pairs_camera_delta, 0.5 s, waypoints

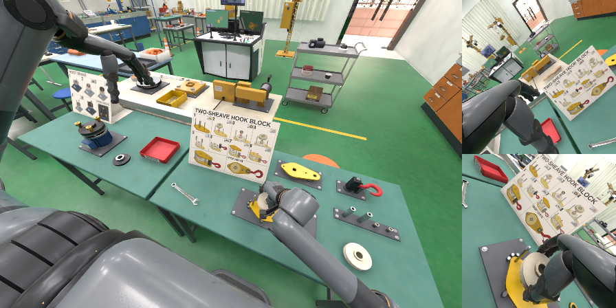R 140 185 599, -1 68 74, -13 -73 67, 71, tips 18 3 124, 27 89 125, 6 91 125, -14 43 56. L -273 -181 429, 0 68 73, -40 67 -63, 96, tips 17 13 122, 29 -106 123, 6 -107 125, -18 -107 121. Base. Camera 1437, 0 -68 -73

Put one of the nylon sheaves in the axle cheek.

R: position x=+0 y=+35 z=+38 rotation rx=+0.1 ry=+0.0 rz=+0.0 grip=-15 thumb thumb_x=+4 thumb_y=+43 thumb_z=-7 index index_x=-2 index_y=-22 index_z=-1 middle middle_x=+0 middle_y=-22 middle_z=-4 ring ring_x=+0 ring_y=+0 ring_z=+0 | L: position x=+0 y=+0 z=+0 | base forward=+0 left=+0 turn_left=+0.0
